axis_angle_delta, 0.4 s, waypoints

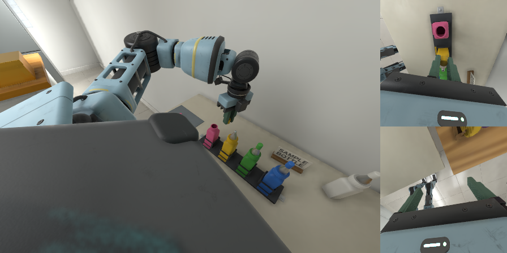R 352 -363 251, 0 -1 -100, 0 -100 1, 110. L 457 303 210, 0 1 -100, 100 -9 0, 17. Base. Head 58 47. Camera 132 68 561, 36 59 -73, 85 -52 0

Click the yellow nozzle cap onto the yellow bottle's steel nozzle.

right position: 0.0 0.0 0.1; rotation: 0.64 -0.77 0.02 0.1
left position: 0.4 -4.4 1.9; rotation: 0.00 0.00 1.00 3.0; gripper: 0.0
base: 0.0 0.0 0.0
